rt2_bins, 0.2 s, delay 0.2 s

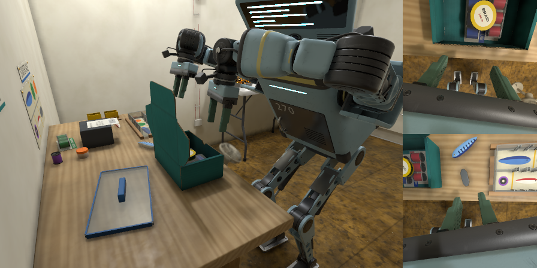R 519 -237 180, 33 10 -94, 21 -98 -3, 30. L 512 26 143, 15 -4 -99, -16 -99 1, 77. Base. Camera 883 580 390, -46 -80 -39, -87 50 -1

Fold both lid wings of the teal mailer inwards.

0 149 134 129 135 118 173 186 147 147 151 126 125 90 184 128 128 128
